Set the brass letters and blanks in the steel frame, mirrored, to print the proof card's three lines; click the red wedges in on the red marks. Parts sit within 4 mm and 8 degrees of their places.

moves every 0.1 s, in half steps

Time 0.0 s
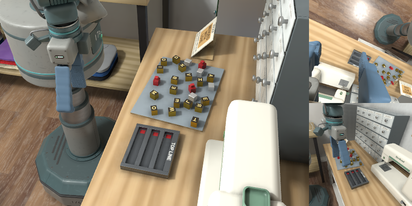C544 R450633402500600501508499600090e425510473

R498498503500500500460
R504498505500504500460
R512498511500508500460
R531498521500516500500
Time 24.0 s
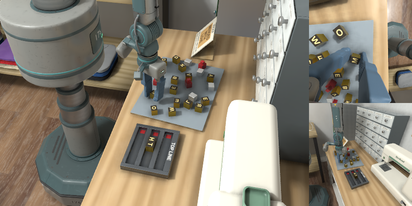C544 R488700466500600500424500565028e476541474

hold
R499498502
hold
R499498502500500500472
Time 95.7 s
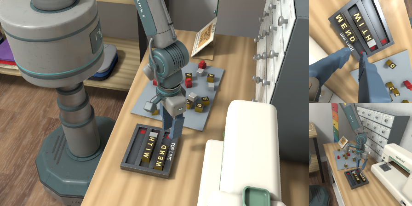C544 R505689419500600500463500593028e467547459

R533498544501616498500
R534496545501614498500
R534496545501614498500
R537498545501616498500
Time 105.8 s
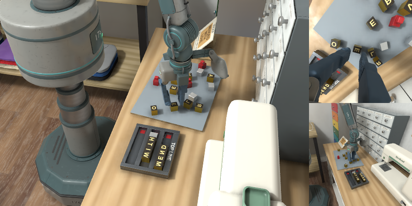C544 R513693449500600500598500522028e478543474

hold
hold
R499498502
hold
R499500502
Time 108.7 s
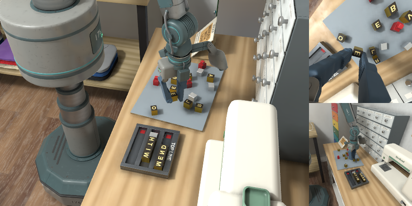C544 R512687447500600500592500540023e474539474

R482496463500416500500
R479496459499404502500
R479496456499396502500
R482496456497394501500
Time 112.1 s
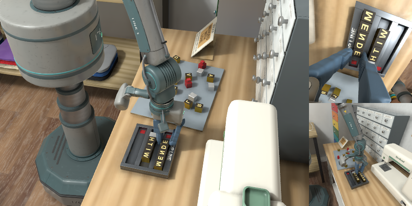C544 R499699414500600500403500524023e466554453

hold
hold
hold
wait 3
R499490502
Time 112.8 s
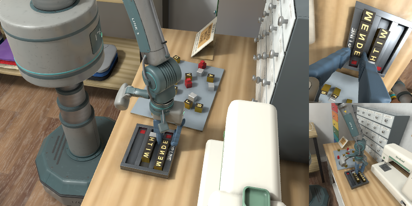C544 R499699414500600500403500524028e466554453

R499480502
R498464503
R498456506
R500460517500502500500
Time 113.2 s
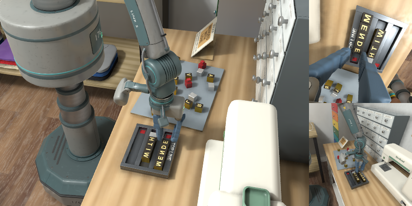C544 R499693415500600500403500524028e465549455

R503470534500504500500
R506482565500508500500
R513490591500512500500
R516496618500516500500
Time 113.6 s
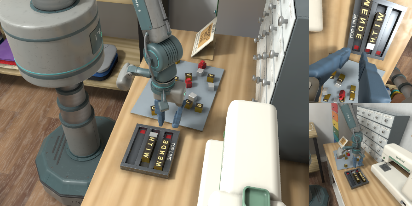C544 R501689426500600500405500530028e467543462

R518498636500518500500
R518498643501518498500
R520498644503520499500
R518498643503520499500
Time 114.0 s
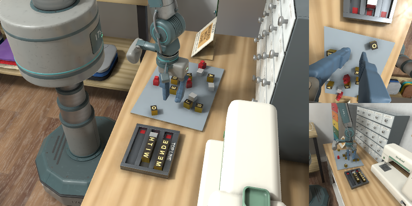C544 R504689455500600499410500543028e474537477

R519498646503518499500
R519498646503518499500
R520498644503520499500
R520498644503520499500
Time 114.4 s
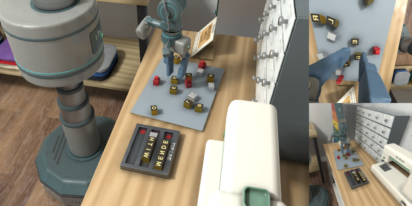C544 R508689485500600499417500555028e482534495

R521500643503518499500
R518504633503516499500
R515508617501516498500
R511512587503512499500
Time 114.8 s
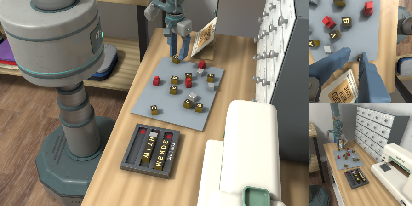C544 R511690512500600499424501566028e487534515

R508512559503508499500
R506508531
R501504513
hold
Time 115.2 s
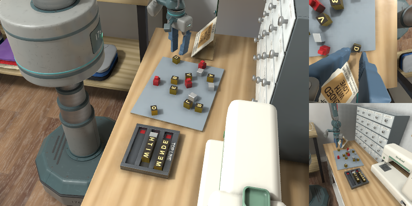C544 R512693520500600500427500568028e489536521

hold
hold
hold
hold
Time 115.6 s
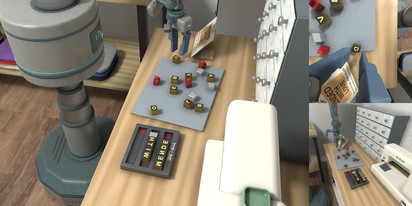C544 R512693520500600500427500568028e489536521

R499498497
hold
hold
hold
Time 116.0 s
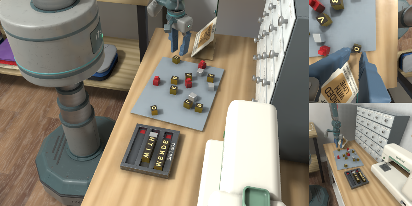C544 R513693520500600500427500568028e489536521

R499512497
R501526496
R501530496
R498524499
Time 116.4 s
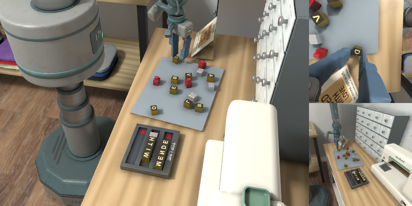C544 R513698519500600500427500568028e492540520

R498514499
R500508500
R501502498
hold
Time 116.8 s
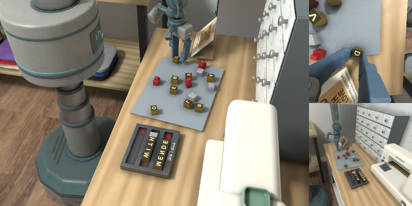C544 R513700519500600500427500568028e493542520

hold
hold
R497498501500500500472
hold
hold
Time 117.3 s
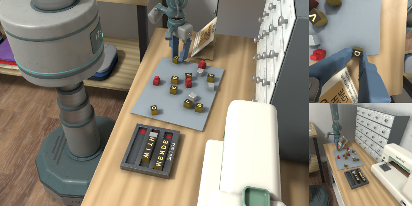C544 R513700519500600500427500568023e493542520

hold
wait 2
R498486499
R498472499
R500454500
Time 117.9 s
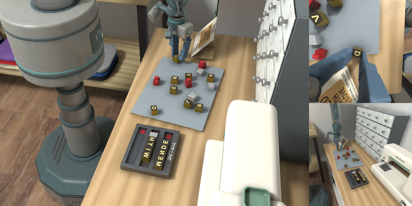C544 R513697519500600500427500568023e492540520

R498442499
R495446487500498500500
R493458468500496500500
R491478438500492500500
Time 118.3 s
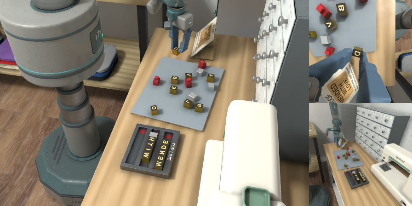C544 R513687516500600500426500567023e485532518

R488490412499488502500
R481498386499484502500
R479498372497482501500
R477498363498482499500
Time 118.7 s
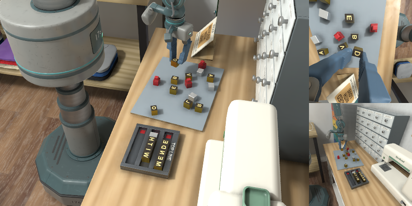C544 R510687494500600501419499558023e482531502

R478496362497480501500
R478496362497480501500
R480498363497480501500
R479498364497480501500
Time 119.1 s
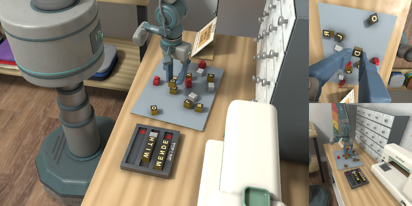C544 R506687466500600502411499546023e476534483

R479498364496480499500
R479496364496480499500
R478498366497482501500
R481498378497484501500
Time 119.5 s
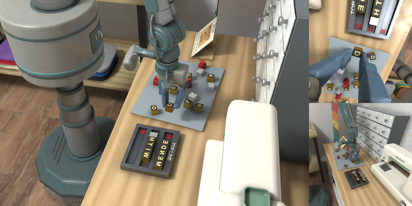C544 R503687437500600501405500533023e469538468

R484504399497486501500
R488512429496488499500
R493522454
R496528478497498501500
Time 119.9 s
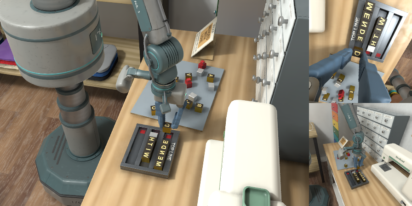C544 R500690421500600501403500525023e466545459

R499528494
R499520502
R501510503
R499504502
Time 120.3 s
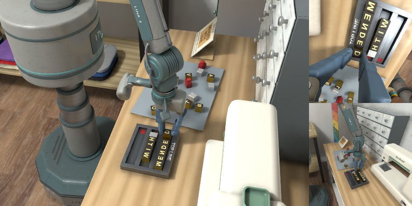C544 R501695420500600500403500525023e467549457

hold
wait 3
R498496503
R498496506
hold
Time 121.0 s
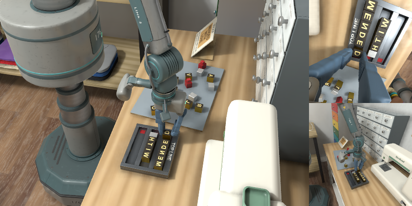C544 R500695420500600500403500525023e467549457

hold
hold
R497496501
R497498498
R496502495
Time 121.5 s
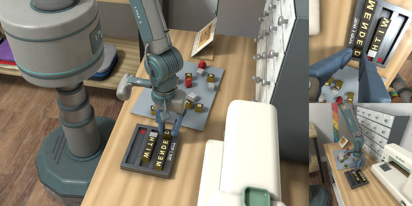C544 R500695420500600500403500525023e467549457

R496504495
R497506498
R500506500
R499508502
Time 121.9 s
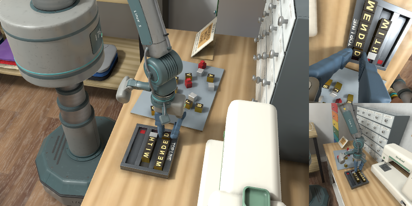C544 R500697419500600500403500525023e467551456

R499508502
R498508503
R498504503
hold
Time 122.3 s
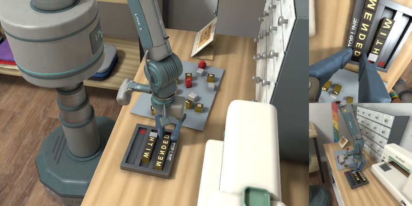C544 R500699419500600500403500525023e468552455

hold
R498500503500498500510
R498498503500498500505
R498498503500500500500
hold
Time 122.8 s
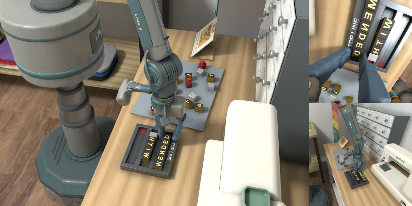C544 R500699419500600500403500524028e468552455

hold
hold
R499490502
R499480502
R499464502
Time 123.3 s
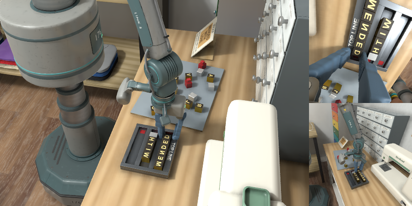C544 R500697419500600500403500524028e467551456

R498458503
R505460513500504500500
R512470528500508500500
R527480550500514500500
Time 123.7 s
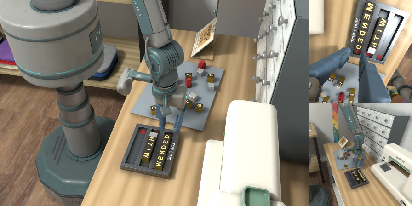C544 R501690422500600500404500527028e467545460

R536492571500520500500
R548498593500526500500
R556498606500528500500
R559498613501530498500
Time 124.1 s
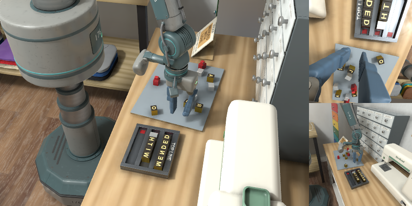C544 R511689439499600499410500543028e474542470

R558500610501530498500
R552502601501528498500
R546506589501524498500
R533510569503520499500
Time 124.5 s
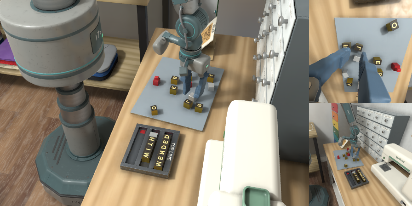C544 R522690461500600499421500561028e482542483

R523512547503514499500
R512508525
R503504509
hold
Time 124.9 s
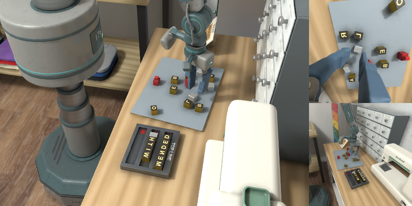C544 R525693467499600500425500566028e485544486

hold
hold
hold
R497514505
